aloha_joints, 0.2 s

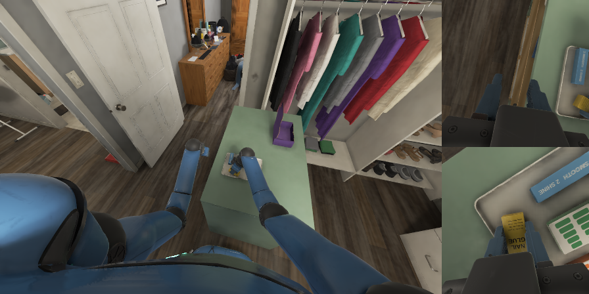R joints -21 30 58 12 -77 -48, 597 30 920, 11 26 -96, 92 -39 0, 30. L joints 2 14 94 1 -79 -3, 626 227 1008, 48 -1 -88, -2 -100 0, 40. Torso joints 817. Base. Camera 106 15 1738, 63 13 -77, 20 -98 0
[0.031, 0.249, 1.643, 0.026, -1.387, -0.048, 0.42, -0.365, 0.520, 1.009, 0.211, -1.337, -0.836, 0.32, 0.817, 0.000, 0.000, 0.000]

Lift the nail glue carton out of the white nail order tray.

[0.031, 0.248, 1.644, 0.026, -1.387, -0.048, 0.42, -0.363, 0.508, 1.091, 0.209, -1.406, -0.823, 0.23, 0.817, 0.000, 0.000, 0.000]
